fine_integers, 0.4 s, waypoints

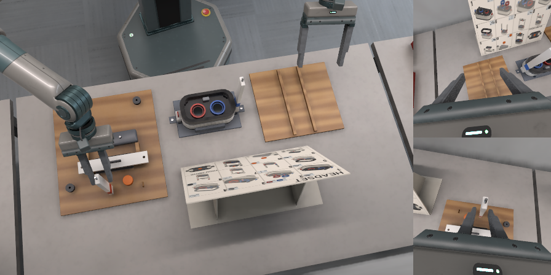R 754 -437 128, 53 -9 -85, -16 -99 0, 36. L 667 256 222, 55 -18 -82, -30 -95 0, 105. Camera 1052 -258 1218, -27 12 -95, 35 94 2
75363,-43653,12835,29673,-2472,8564,3571,66651,25588,22200,28733,-4439,9086,10511

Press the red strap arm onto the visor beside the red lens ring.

77170,-43915,12111,29578,-2528,8594,0,66624,25573,22217,28718,-4437,9088,10511
